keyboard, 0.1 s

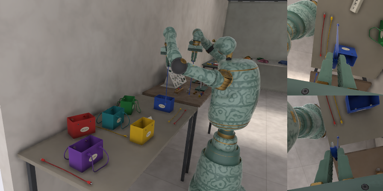R 425 258 1781, -7 99 -13, -88 0 47, 11. L 191 256 1478, 8 99 13, -88 1 48, 11. Base. Camera 688, 2 31 95, 100 -6 0

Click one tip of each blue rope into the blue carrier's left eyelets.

R> x10 L> x11
